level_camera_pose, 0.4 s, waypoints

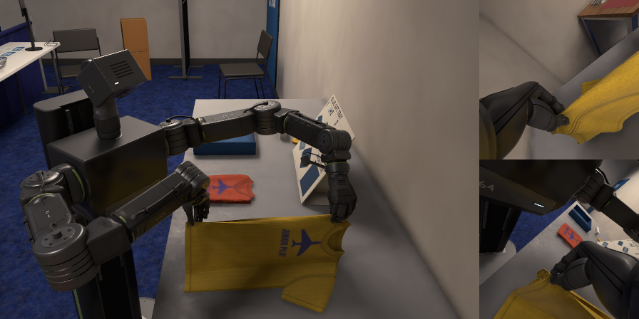R -122 644 891, 1 100 0, -3 0 100, 0, tips 13 32 105, 18 43 106, 2 42 105, -10 38 103, -23 40 92. L 253 644 902, 0 100 0, -14 0 99, 0, tips 13 -31 105, 18 -43 106, 6 -43 106, -11 -39 102, -23 -40 92. Base. Camera 808, 0 46 89, 100 -1 0
R470661473501600500497500600000t500500500i500500500m500500500r500500500l500500500 L563661476500600500486500599000t500500500i500500500m500500500r500500500l500500500 B500500500

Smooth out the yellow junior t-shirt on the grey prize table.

R469658470501600500497500600000t506538476i497477488m502488493 L563658472500600500486500599000t505460475i497525487m498512493
